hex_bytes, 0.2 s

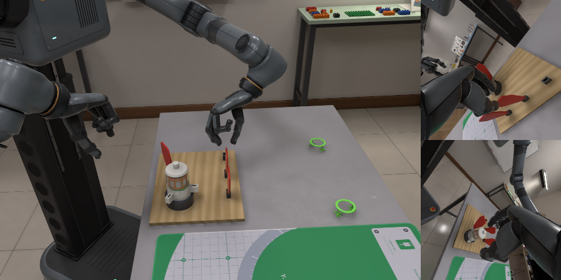R -233 403 623, 35 94 0, 28 -10 95, 35, tips 16 11 123, 27 81 125, 6 43 75, -13 40 67. L 23 525 800, -3 94 -33, 100 3 2, 22, tips 17 -28 124, 25 -66 125, 6 -66 125, -13 -40 66. Camera 1426, -2 55 83, 100 4 0

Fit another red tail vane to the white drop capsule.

800800800800800800A4180080080080080080080080080080080080081C804839800800800C5D800800800800800800800800800800800800
